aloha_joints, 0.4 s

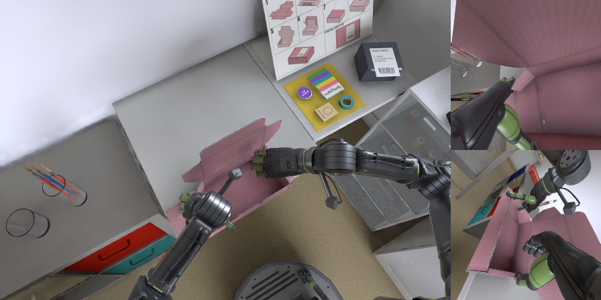R joints 47 45 -48 120 55 -65 -21, 480 -117 97, 45 -8 -89, 29 95 6, 50, tips 15 14 124, 21 79 126, 4 79 125, -13 80 121, -27 82 109. L joints 59 26 -66 103 47 -105 89, 459 88 29, -30 -15 -94, -84 -42 33, 96, tips 15 35 108, 21 -125 110, 3 -126 110, -12 -123 111, -29 -119 90. Torso joints 388. Base. Camera 286 116 903, 34 -17 -92, -49 -87 -2
[1.036, 0.461, -1.147, 1.795, 0.815, -1.827, 1.557, 1.00, 0.015, 0.035, 0.108, 0.021, -0.125, 0.110, 0.003, -0.126, 0.110, -0.012, -0.123, 0.111, -0.029, -0.119, 0.090, 0.813, 0.789, -0.830, 2.094, 0.962, -1.133, -0.375, 0.52, 0.015, 0.014, 0.124, 0.021, 0.079, 0.126, 0.004, 0.079, 0.125, -0.013, 0.080, 0.121, -0.027, 0.082, 0.109, 0.388, 0.000, 0.000, 0.000]

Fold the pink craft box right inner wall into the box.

[1.022, 0.465, -1.155, 1.785, 0.810, -1.811, 1.551, 1.00, 0.015, 0.030, 0.110, 0.021, -0.125, 0.110, 0.004, -0.127, 0.111, -0.012, -0.124, 0.111, -0.029, -0.119, 0.091, 0.879, 0.633, -0.816, 1.953, 1.040, -1.364, -0.008, 0.52, 0.015, 0.015, 0.124, 0.021, 0.079, 0.126, 0.004, 0.079, 0.125, -0.013, 0.080, 0.121, -0.028, 0.082, 0.109, 0.387, 0.000, 0.000, 0.000]
